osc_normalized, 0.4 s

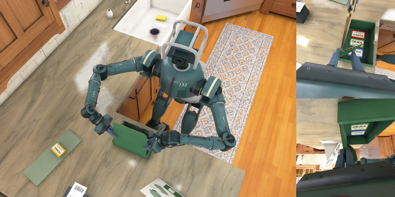R 553 -130 149, -2 79 -61, -97 -15 -17, 6. L 515 53 151, 23 -61 -76, -97 -16 -17, 34. Base. Camera 916 343 1402, -45 -30 -84, -53 85 -2

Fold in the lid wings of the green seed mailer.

[0.000, 0.000, 0.000, 0.000, 0.000, 0.000, 1.00, 0.045, -0.077, 0.004, -0.001, 0.004, 0.008, 1.00, 0.000, 0.000, 0.000]
